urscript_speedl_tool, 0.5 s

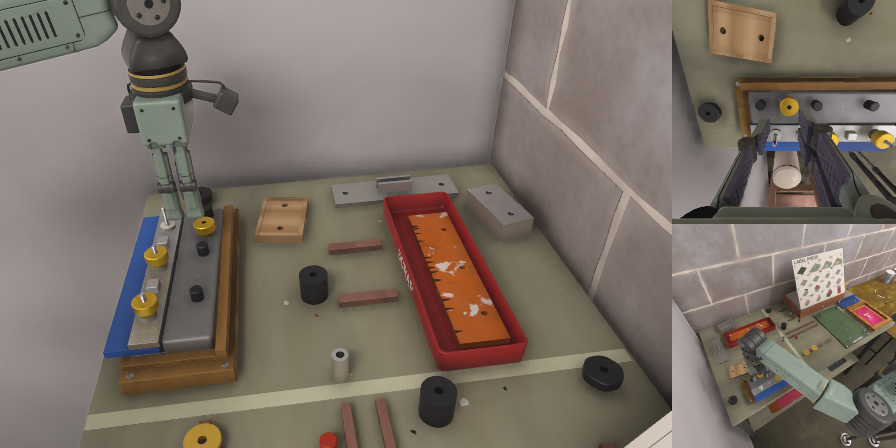R -206 380 594, 0 100 0, 12 0 -99, 36. Base. Camera 484, -2 59 81, 100 3 0

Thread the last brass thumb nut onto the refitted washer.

speedl(in_tool([0.028, 0.012, 0.025, 0.00, 0.00, 0.00]), a=5)
rq_move(178)
set_base([0.000, 0.000, 0.000])
